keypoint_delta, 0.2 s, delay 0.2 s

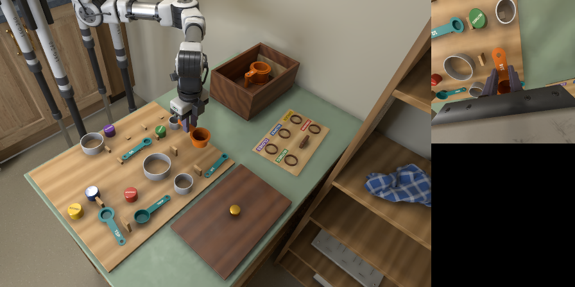R -34 660 639, 0 100 0, 67 0 74, 22. Base. Camera 770, 5 76 65, 100 -7 0

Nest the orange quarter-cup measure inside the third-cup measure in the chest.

R554441581514500496486500503 B500500500
